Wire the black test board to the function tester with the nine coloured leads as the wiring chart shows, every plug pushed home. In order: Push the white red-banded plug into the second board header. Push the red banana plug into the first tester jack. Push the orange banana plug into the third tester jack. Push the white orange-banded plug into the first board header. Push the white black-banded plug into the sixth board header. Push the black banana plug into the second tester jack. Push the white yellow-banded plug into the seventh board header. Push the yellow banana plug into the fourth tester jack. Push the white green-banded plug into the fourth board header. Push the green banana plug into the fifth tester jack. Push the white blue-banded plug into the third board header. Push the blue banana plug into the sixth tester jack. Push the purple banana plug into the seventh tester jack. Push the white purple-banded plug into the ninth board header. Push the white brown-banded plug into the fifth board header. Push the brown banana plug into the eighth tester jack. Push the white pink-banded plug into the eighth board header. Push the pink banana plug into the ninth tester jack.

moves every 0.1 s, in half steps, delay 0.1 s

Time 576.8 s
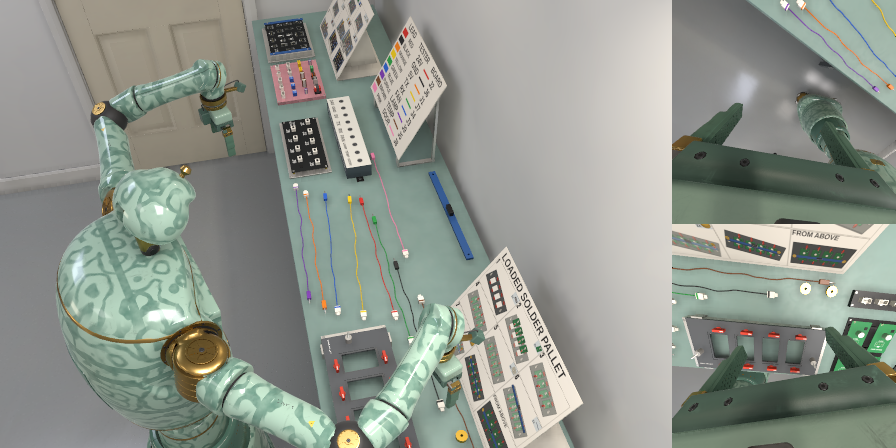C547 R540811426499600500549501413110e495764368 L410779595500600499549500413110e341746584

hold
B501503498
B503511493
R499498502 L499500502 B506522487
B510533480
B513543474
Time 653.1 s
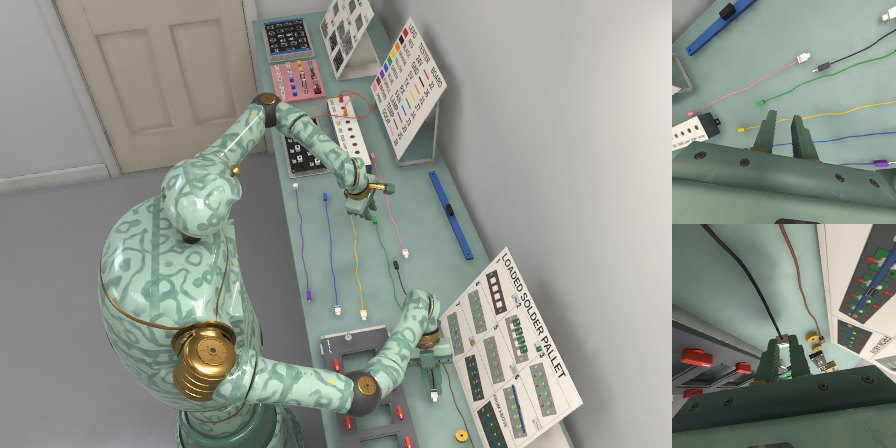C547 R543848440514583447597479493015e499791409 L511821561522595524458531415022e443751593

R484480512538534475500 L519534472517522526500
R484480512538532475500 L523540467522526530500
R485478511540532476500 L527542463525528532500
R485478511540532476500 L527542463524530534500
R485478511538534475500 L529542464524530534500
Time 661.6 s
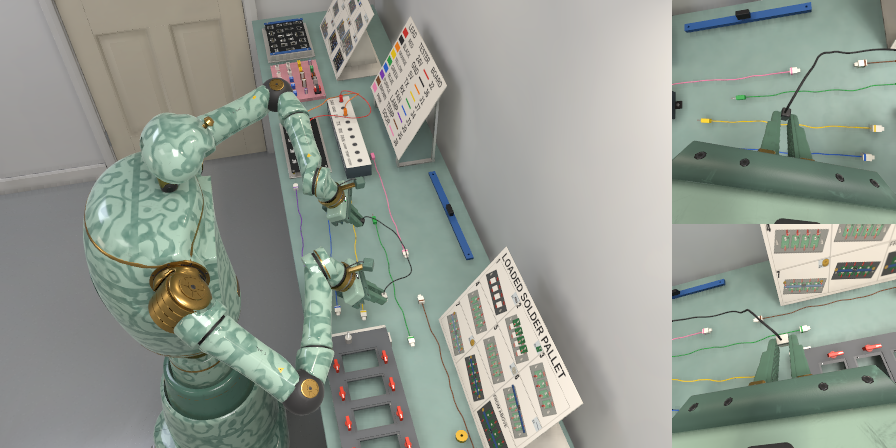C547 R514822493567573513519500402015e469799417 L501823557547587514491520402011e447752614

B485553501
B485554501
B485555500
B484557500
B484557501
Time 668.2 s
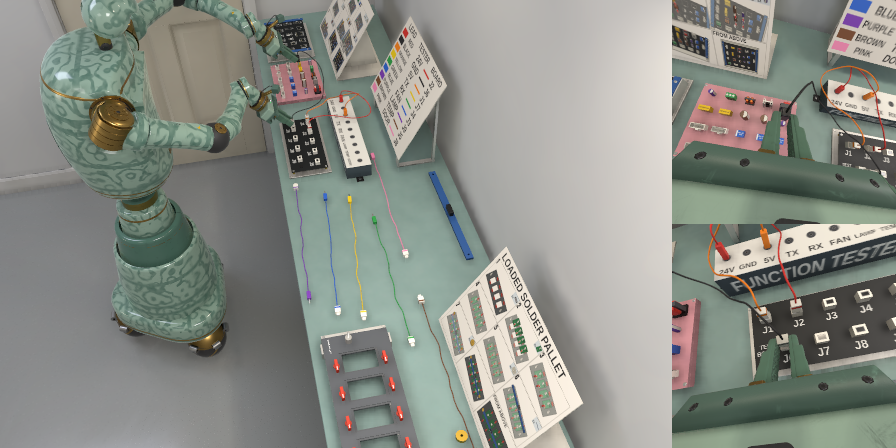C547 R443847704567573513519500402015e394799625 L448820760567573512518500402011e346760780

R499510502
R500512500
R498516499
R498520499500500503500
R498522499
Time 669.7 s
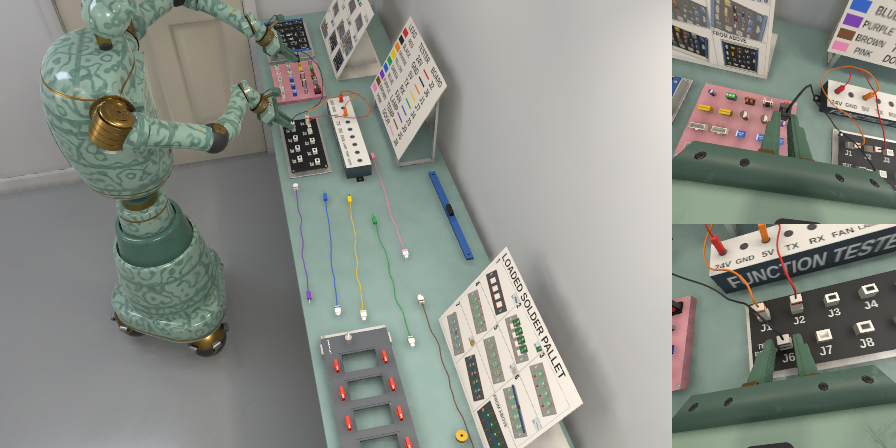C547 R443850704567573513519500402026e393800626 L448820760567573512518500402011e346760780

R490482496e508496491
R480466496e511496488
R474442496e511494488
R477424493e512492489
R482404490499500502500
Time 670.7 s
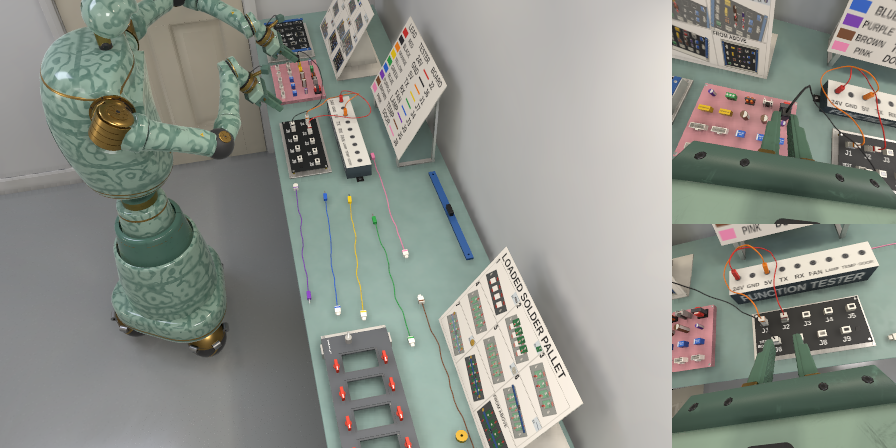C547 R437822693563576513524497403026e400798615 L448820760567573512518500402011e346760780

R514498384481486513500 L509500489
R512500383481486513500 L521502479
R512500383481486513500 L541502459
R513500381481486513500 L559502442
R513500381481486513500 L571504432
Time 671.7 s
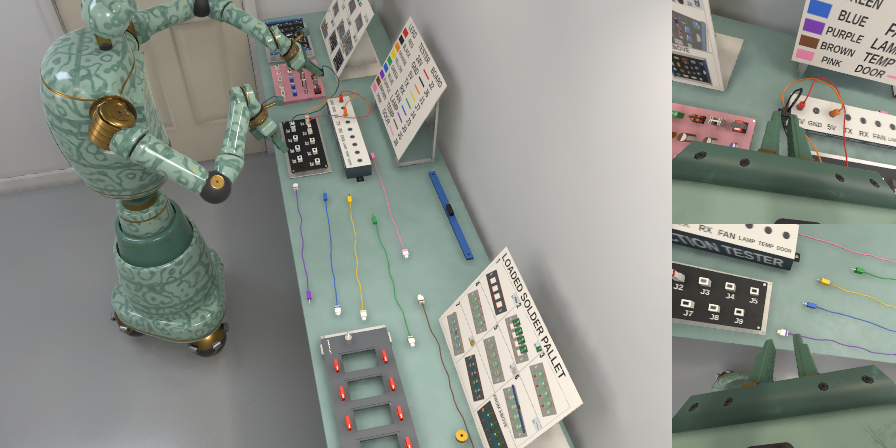C547 R444821634544590501552476418026e402796567 L473822736566574512518500402011e372762760

R512498383481486513500 L568528435
R512498383483486514500 L555552447
R510496392484488512500 L535560467501498498500
R508496409485490511500 L516554485
R505496433488492508500 L504544495
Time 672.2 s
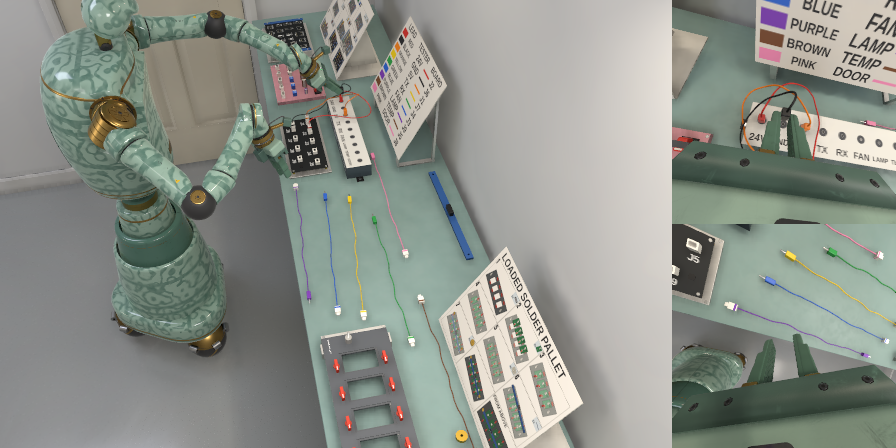C547 R447820604534594492565471429026e395790547 L488831721566574513519500402011e386770738

R503498460493494505500 L500534500
R500498482 L499518502
L499506502
hold
hold
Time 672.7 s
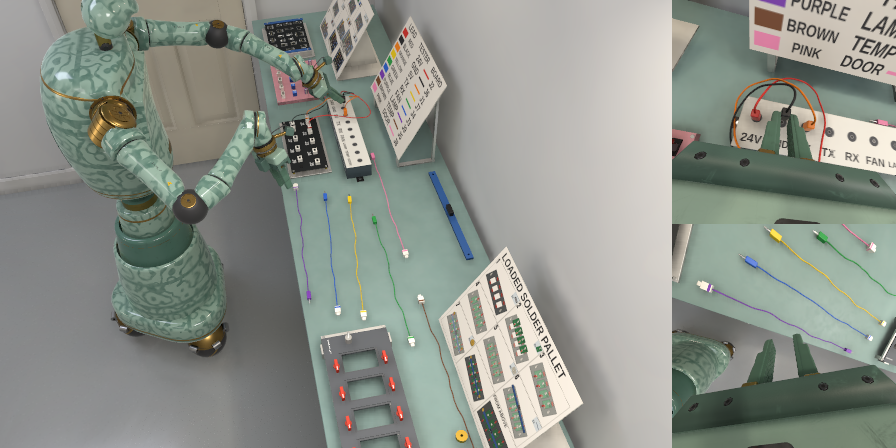C547 R448820594531595489569470434026e393787542 L489839720567573513519500402011e386775734

hold
hold
R500500500
L499498502
R499500502
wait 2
R500498500
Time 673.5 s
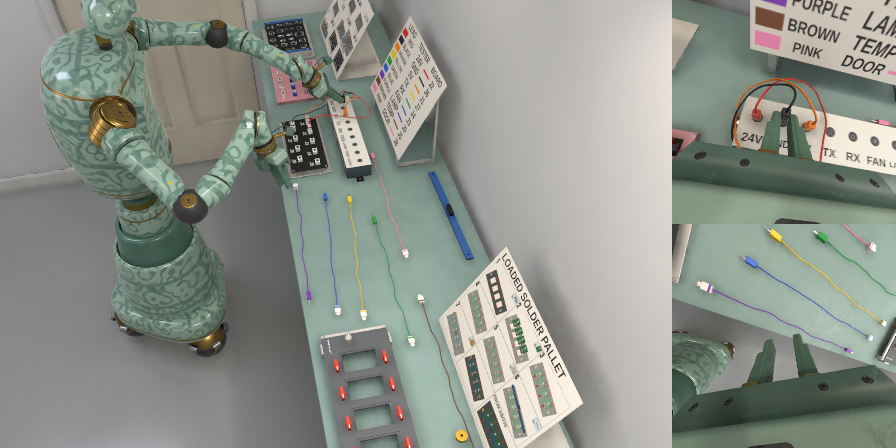C547 R448820594531594488569470434026e393788542 L489839720567573513519500402011e386775734

L498498499
L495500496
L494504495
L495508496
L498510499
L500508500
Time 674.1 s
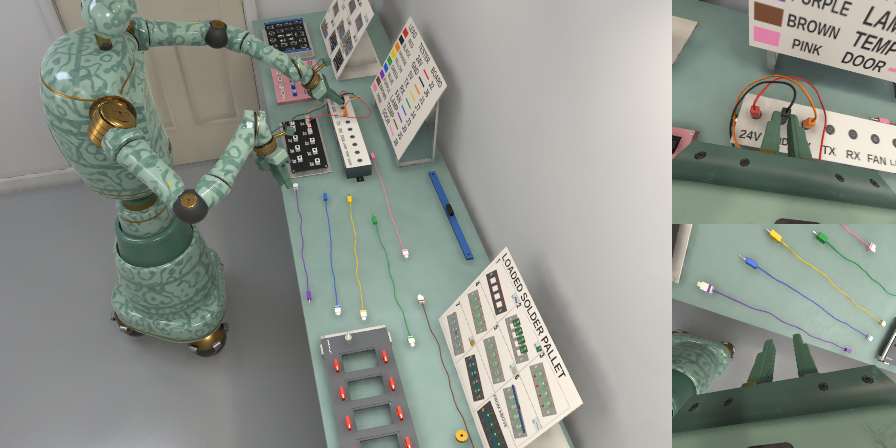C547 R448820594531594488569470434026e393787542 L488840719567573513519500402011e386775734

L500508500
L500508500
L498510499
L500512500
L500514500
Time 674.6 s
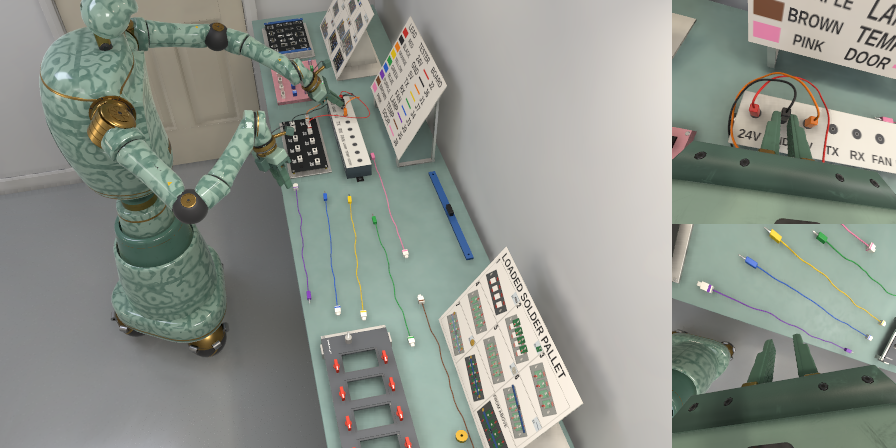C547 R448820594531594488569470434026e393787542 L488842719567573513519500402011e386777733

L500516500
L500514500
L500516500
L500520500
L500522500
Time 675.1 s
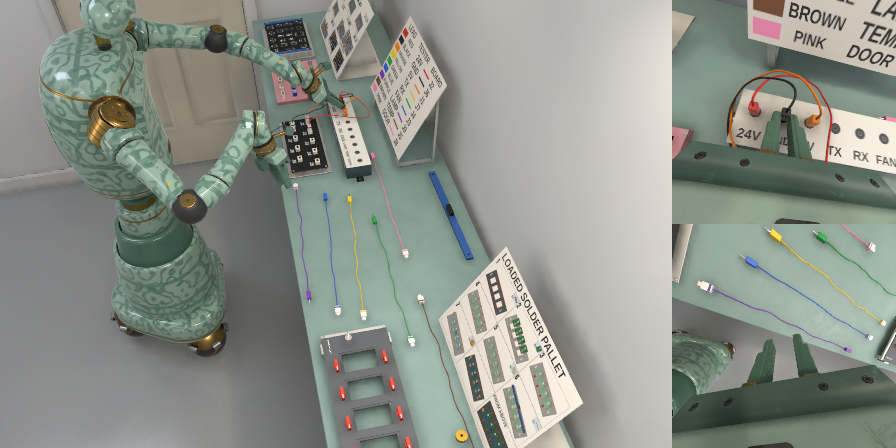C547 R448820594531594488569469434026e393787542 L488844719568572514519500402011e386778731

L500522500
L498516499497502503500
hold
hold
L498508499
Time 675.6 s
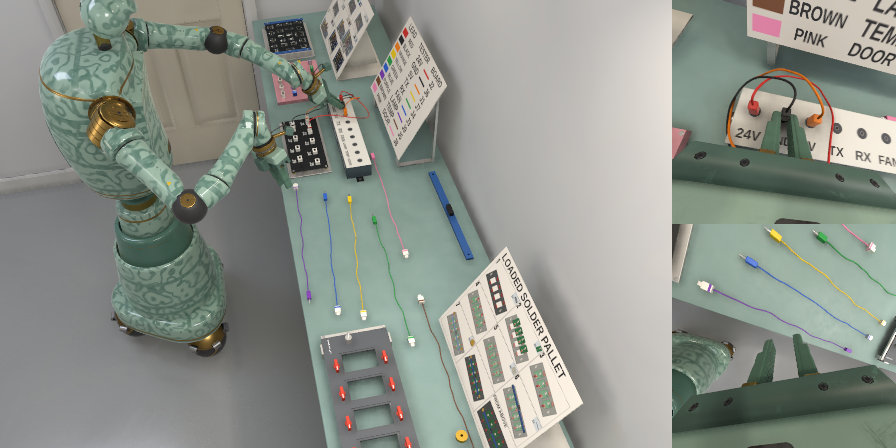C547 R448820594531594489569470434026e393788542 L488845719568572513519500402011e386779731

L498502499499500504511
L498500499
hold
L499496502500500500500
L497494500
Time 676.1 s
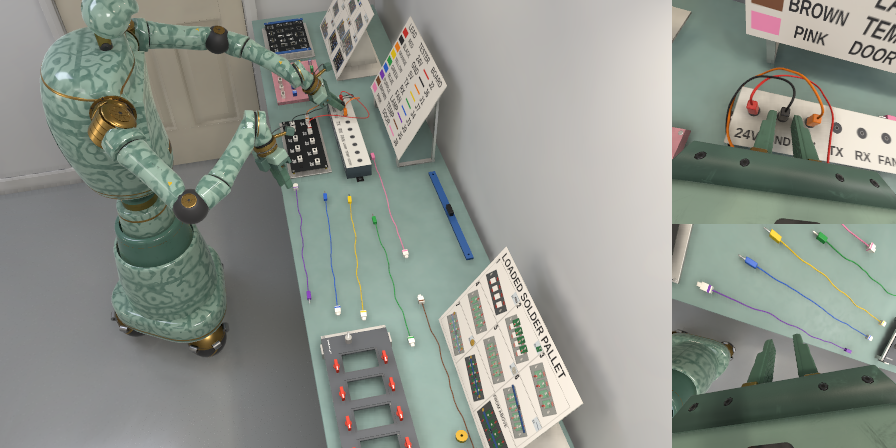C547 R448820594531594488569470434026e393787542 L488845719567573513519500402022e386779731

L489482498e497480521
L480464496e494466540
L474440496e491454550
L471422496e484448555
L462410501502504504500e481440558
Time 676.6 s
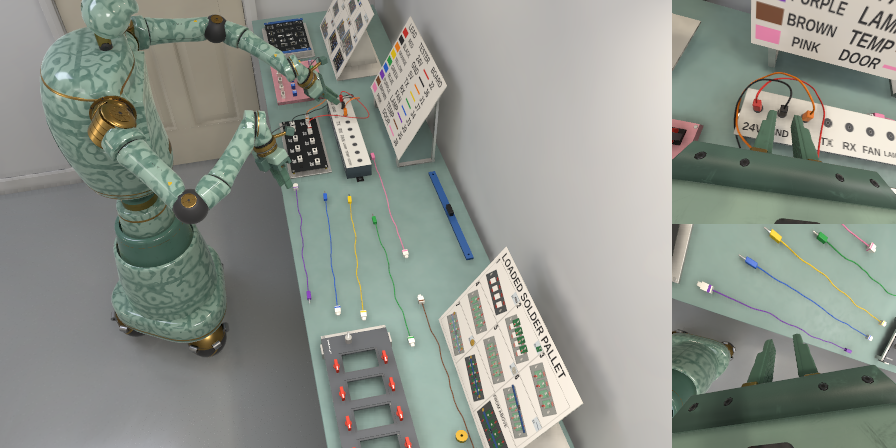C547 R448820594531594488569470434026e393788542 L484836719567573513519500402022e385773738

L444412509505508510500e473436564
L419440525513516519500e462442571
L399472536517522526500e454454571
L390492544519524530500
L387496544519524533500
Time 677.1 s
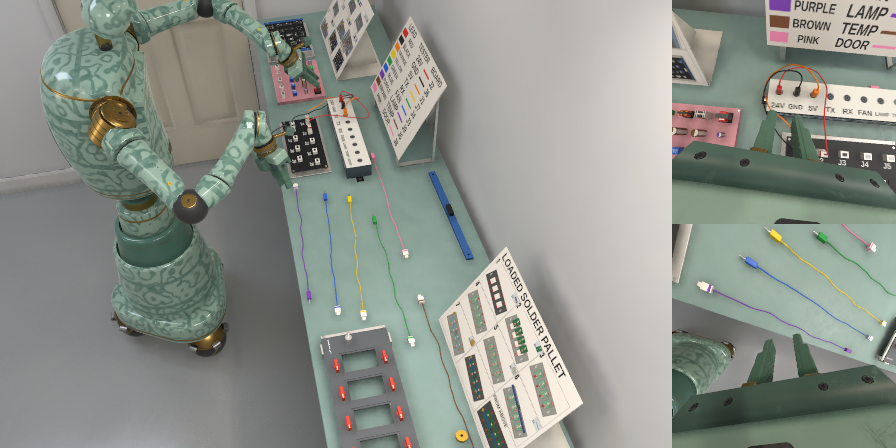C547 R448820594531594489569470434026e393788542 L465821724558580512506511401022e376758756

L387498544519524533500
L385498546519524533500
L386498549521526534500
L387498547519524533500
L397496542519522530500e447474533
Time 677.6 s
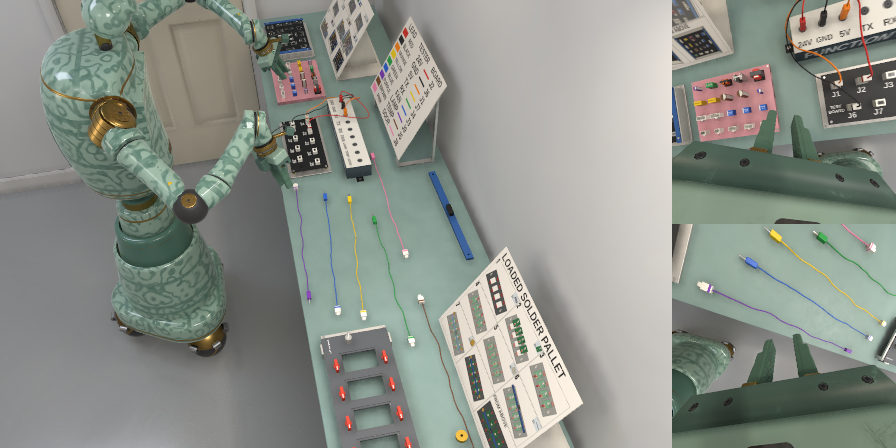C547 R448820594531594489569470434026e393788542 L436820737538591517478526406022e361752770

L409496537517520526500
L437496527513514519500
L460500515507508514500
L482500508
hold
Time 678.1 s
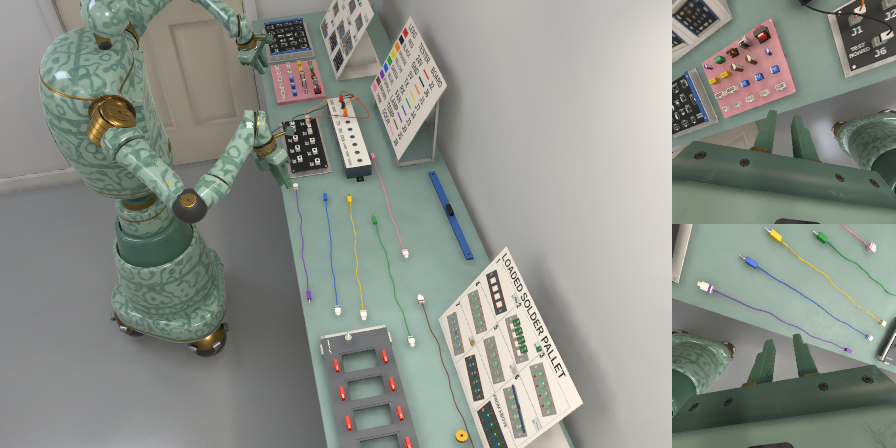C547 R448820594531594488569470434026e392787542 L419820744525594522462531413022e351748776

L497500500
hold
hold
B502496499
B504488498
B507479497
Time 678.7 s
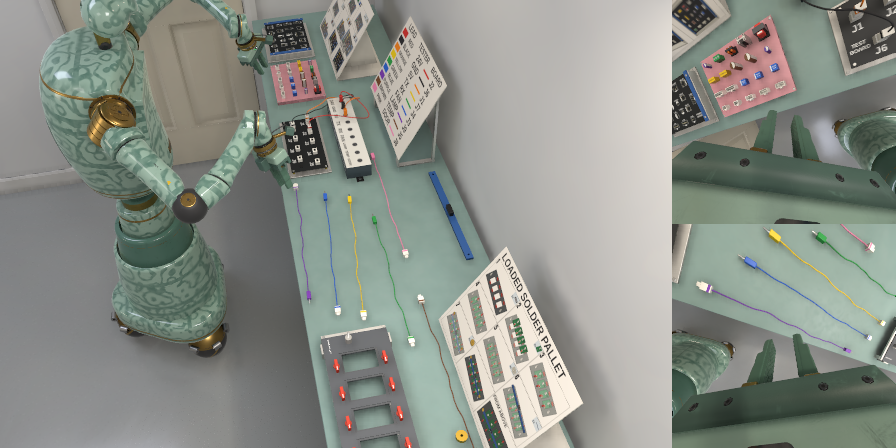C547 R449820594531594488569469434026e393787542 L419820743525594522461531413022e351748776

R501502496500500500500 B511470496
B514461494
B516454493
B518448492
B520443491
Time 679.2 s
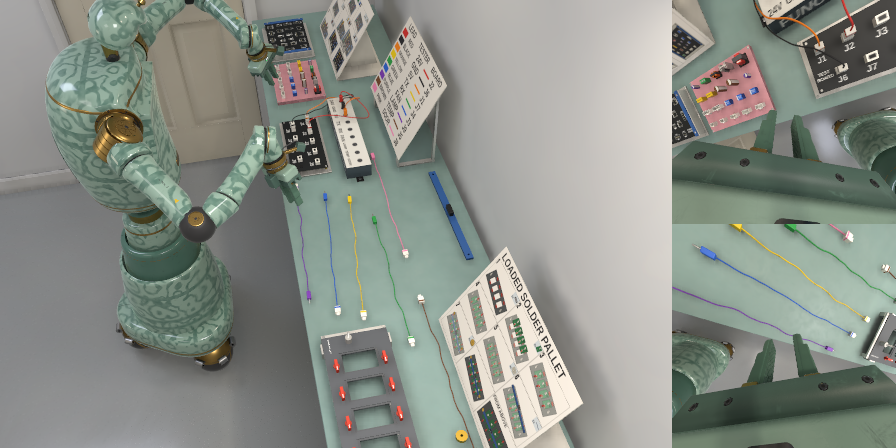C547 R458820573531594487567469433026e400787525 L432820724525594522460531414022e362748760

B522437490
B524434490
B524433490
B524431489
B524432489
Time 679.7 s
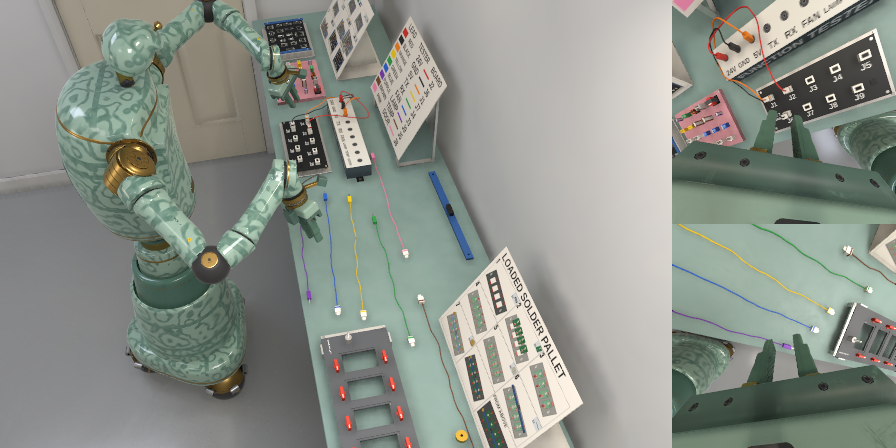C547 R473820538530594486565469430026e413787492 L452820689526594521457531415022e384748728

B524433490
B522437491
R499498502 B521440491
B519447492
B516453493
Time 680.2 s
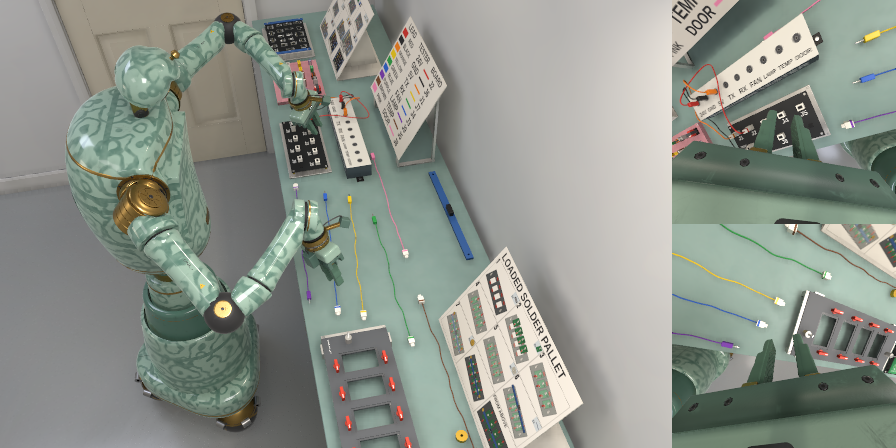C547 R487820501530594485562469428026e426787458 L471820653526594520454531417022e405748695

B514460494
B512468495
B508477496
B505486498
hold
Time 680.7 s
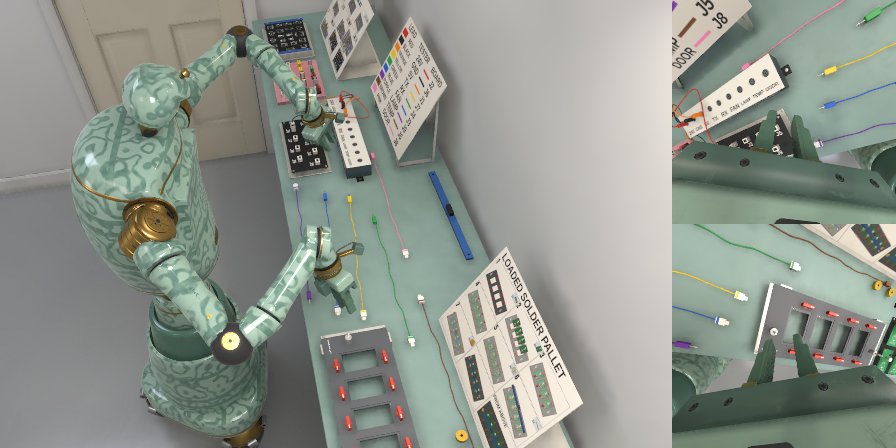C547 R494820482529594485561470427026e432787438 L481820634527594520452531418022e416748675

hold
hold
hold
hold
R500504503497498503500
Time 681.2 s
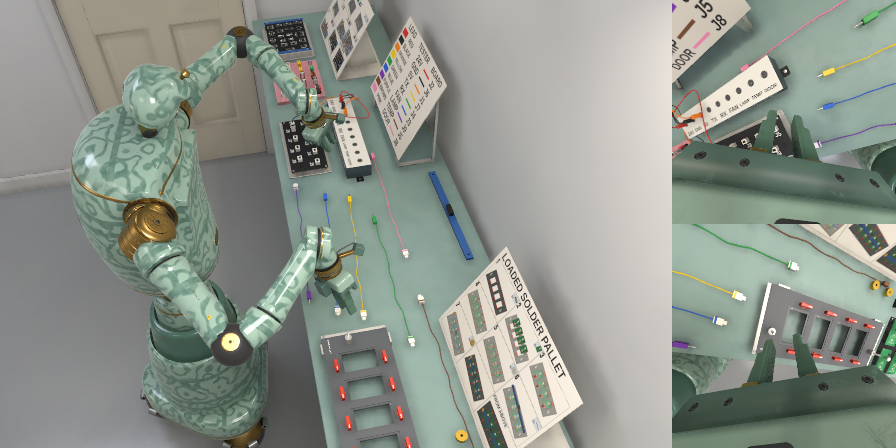C547 R494820482529594485561469427026e433787436 L481820634527594520452531418022e417748674

R501508511493494505500
R504516520488488511500
R506526527481484515500
R508534533476478519500
R508540542472474523500
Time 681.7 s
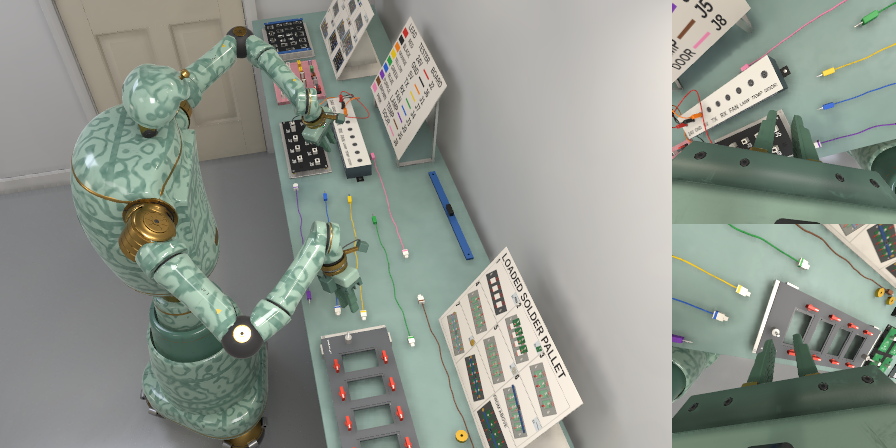C547 R495825486523595477570468437026e437788442 L481820634527594520452531418022e417748674

R509542548469470526500e554486569
R512542547469470526500e556474573
R513542546469470526500e551474579
R512542547469470526500e543488588
R512542547469470526500e535494597
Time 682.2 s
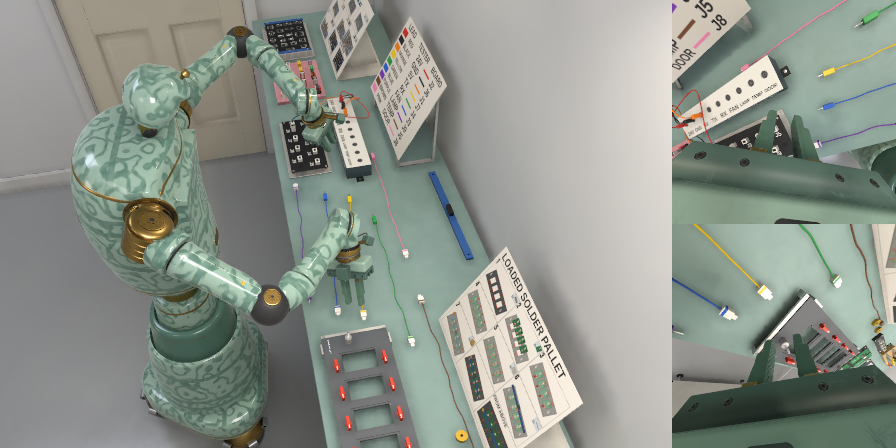C547 R498836498510589455591473467026e451785460 L481820634527594520452531418022e417748674

R513542546469470526500e524506603
R514544542469470526500
R510546538470472525500
R506544529476474521500
R504538520480478517500
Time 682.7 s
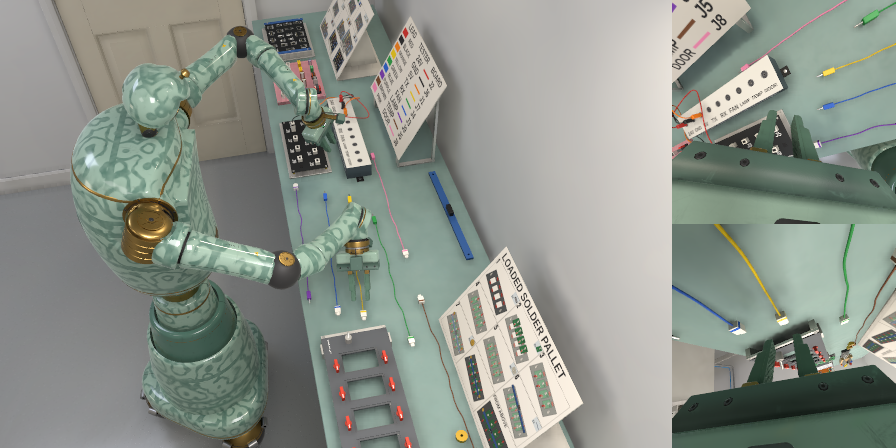C547 R501848509504575434600491497026e455788487 L481820634527594520452531418022e417748674

R501528511485484511500
R499518507491490508500
R499510504
hold
R500500500
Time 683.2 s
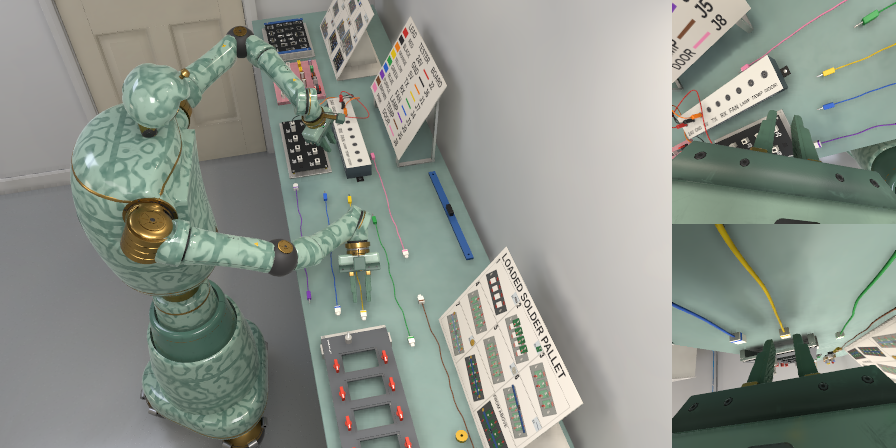C547 R502853511505568427600500507026e453792500 L481820634527594520452531418022e417748674

hold
R500500497e506510490
R501504487e506512481
R503510476500498500500e505510476
R502512473
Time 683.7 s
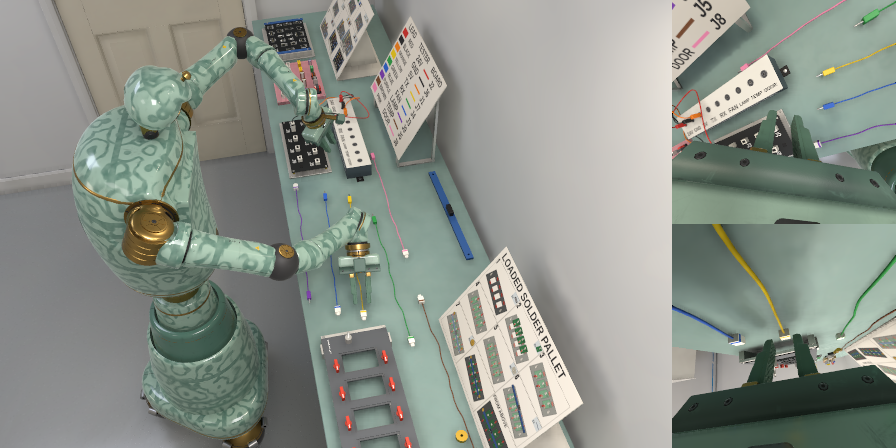C547 R502854510506568427600500508026e453793498 L481820634527594520452531418022e417749674

R500516476
R500514482
R501514487
R501510493
hold
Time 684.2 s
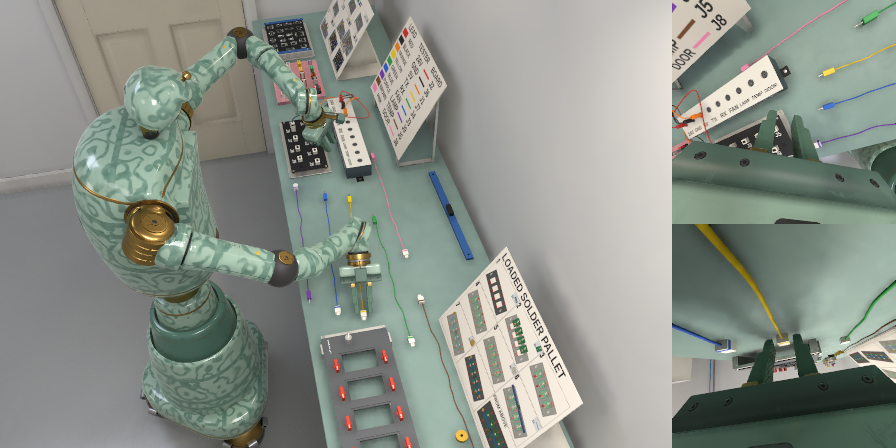C547 R503858505506568427600500508026e453795494 L481820634527594520452531418022e417749674

hold
hold
R498500499500500500474
hold
hold
hold
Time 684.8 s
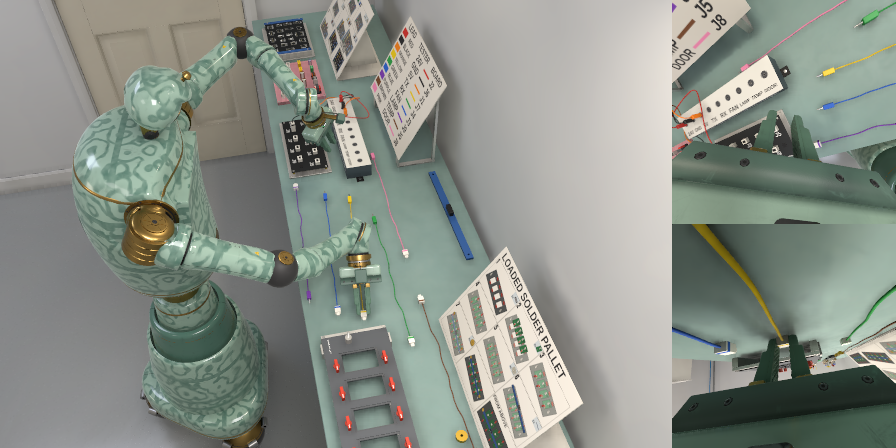C547 R503858505506568427600500508015e453795494 L481820634527594520452531418022e417749674

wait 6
R497490500504504495500
R493478502509508492500
R489466506516514488500
R486460509521522482500
R485464514528528474500 L501504496503502503500
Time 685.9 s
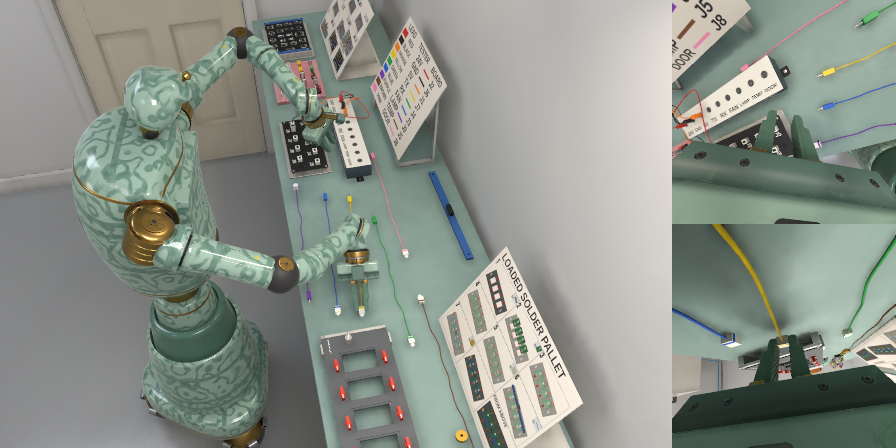C547 R501853506506574433600492501015e454793489 L481820634527594520452531418022e417749674

R486474517533532471500 L502510491505506507500
R487480518535532472500 L507518483511512512500
R489480519535532472500 L511524475517518517500
R489478519536532471500 L513534467521522524500
R489478519536534471500 L516540461523526528500
